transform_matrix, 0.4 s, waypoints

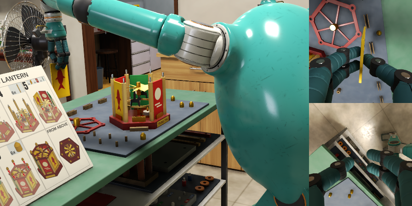R 331 -358 249, 0 0 -100, -98 19 0, 18, tips 0 -18 145, 12 17 146, -12 17 147. L 637 372 209, -6 -1 -100, 99 13 -6, 0, tips 0 11 145, 12 -6 147, -12 -6 146. Base. Camera -727 970 445, 78 -57 -26, -60 -80 -4
right matrix: -0.195 -0.981 -0.003 0.331 -0.981 0.195 -0.001 -0.358 0.002 0.003 -1.000 0.249; gripper: 0.018; thumb: 0.000 -0.018 0.145; index: 0.012 0.017 0.146; middle: -0.012 0.017 0.147
left matrix: -0.135 0.989 -0.058 0.637 0.991 0.134 -0.007 0.372 0.001 -0.059 -0.998 0.209; gripper: 0.000; thumb: 0.000 0.011 0.145; index: 0.012 -0.006 0.147; middle: -0.012 -0.006 0.146
base: 0.000 0.000 0.000

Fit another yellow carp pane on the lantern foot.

right gripper: 0.017; middle: -0.012 0.016 0.147
left matrix: 0.309 0.948 -0.070 0.620 0.951 -0.308 0.025 0.261 0.002 -0.074 -0.997 0.225; thumb: 0.000 0.001 0.141; index: 0.012 0.001 0.143; middle: -0.012 0.001 0.144
